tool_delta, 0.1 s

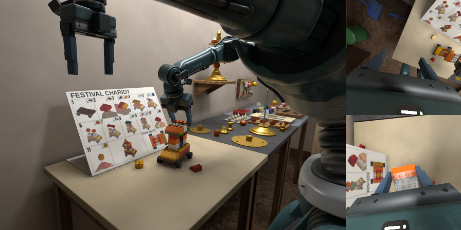R 39 192 802, 24 87 43, 88 0 -48, 62. L -181 1 481, -1 100 0, 48 0 88, 88. Base. Camera 346, 1 21 98, 100 -3 0

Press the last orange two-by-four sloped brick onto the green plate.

R498500504500500500490 L500500500500500500500 B500500500
